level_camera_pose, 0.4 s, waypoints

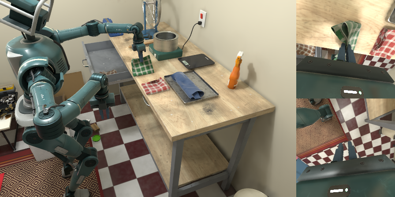R -218 725 805, 0 100 0, 99 0 17, 16. L -53 677 1299, 9 100 -1, 34 -4 -94, 6. Base. Camera 1647, -1 61 79, 100 1 0
R445681451500600500599500517016 L487669575509600499534496406006 B500500500

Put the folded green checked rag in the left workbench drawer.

L482661578508600503535500406005
